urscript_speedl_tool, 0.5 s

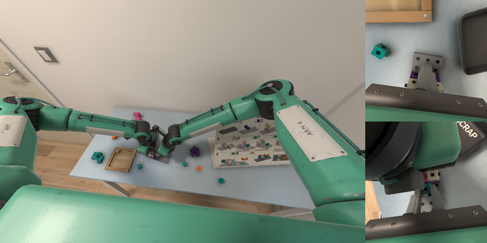R -129 657 329, -49 87 3, 31 14 94, 19. L -180 682 344, 0 100 1, 32 -1 95, 0. Base. Head 6 50. Camera 1484, 0 77 64, 100 0 0

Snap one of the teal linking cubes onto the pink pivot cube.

speedl(in_tool([-0.004, 0.000, -0.002, 0.00, 0.00, 0.00]), a=5) # right
rq_move(255) # right
speedl(in_tool([0.000, 0.000, 0.000, 0.00, 0.00, 0.00]), a=5) # left
rq_move(254) # left
set_base([0.000, 0.000, 0.000])
set_head([0.00, 0.00])
